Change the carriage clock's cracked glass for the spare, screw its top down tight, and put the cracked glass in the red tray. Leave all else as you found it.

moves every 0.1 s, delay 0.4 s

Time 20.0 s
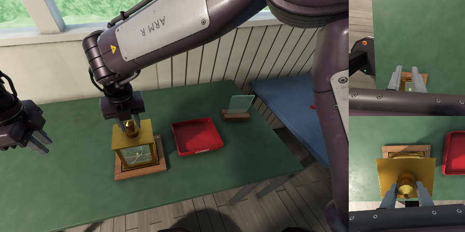C548 R462601328500600500596500527039e525499287 L407595307500600500480500598020e377515240 E492548

R501499499500517500500
R501499499500534500500
R501499499500545500500
R502499499500551500500e505514516
R502499499500553500500
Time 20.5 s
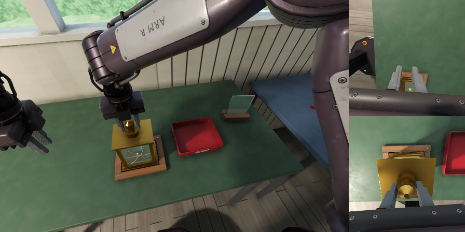C548 R462601328500600500599500516039e525499288 L407595307500600500480500598020e377515241 E492548

R501500499500554500500
R501500499501554500500
R501499499501554500500
R501499499500554500500
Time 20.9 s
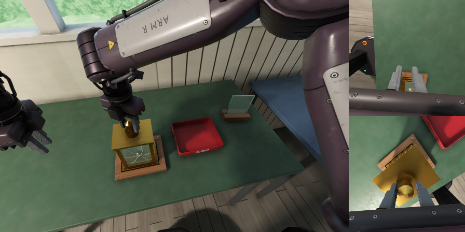C548 R462600328500600500583500445039e529504294 L407595307500600500480500598020e377515240 E492548

R501500499500554500500
R501500499500554500500
R502499498500554500500
R502499499500554500500e499506504
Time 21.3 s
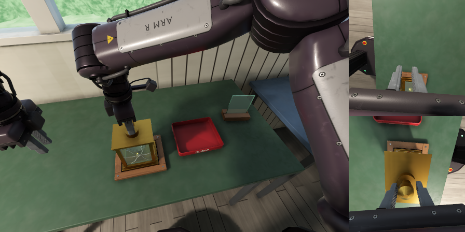C548 R462600328500600500515500401039e530509299 L407595307500600500480500598020e377515240 E492548

R501500499500554500500e497499498
R501499498500554500500e496498497
R501499499500554500500e497500499
R501499499500554500500e497501500
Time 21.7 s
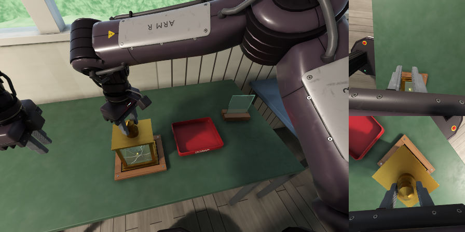C548 R462600328500600500437500422039e531514303 L407595307500600500480500598020e377515240 E492548

R502500499500554500500e498502501
R502500499500554500500e498502501
R501499499500555500500e497502500
R501499499500555500500e497501499
